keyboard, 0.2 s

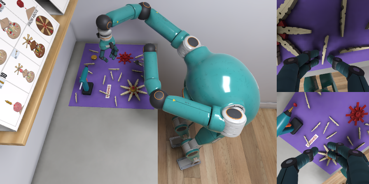R -169 865 827, -1 100 -1, 73 1 69, 20, tips 0 -19 145, 12 18 147, -12 18 146. L 53 1049 835, 0 100 -1, 33 1 94, 18, tips 0 18 145, 12 -17 147, -12 -17 147. Base. Camera 1067, -1 82 57, 100 1 0

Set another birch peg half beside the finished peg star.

R> x1 L> a4 r22 s1 e4 j1 z12 thumb 0 9 0 index 0 -8 0 middle 0 -9 0
